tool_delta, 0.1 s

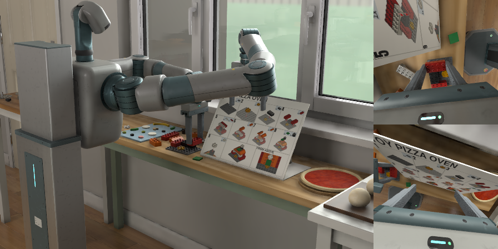R 235 450 1930, 0 100 0, 81 0 -59, 128. L 33 639 2087, 0 100 0, -65 0 -76, 63. Base. Camera 692, 0 26 96, 100 0 0

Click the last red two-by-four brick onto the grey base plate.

R500500500 L499500515500500500488 B500500500
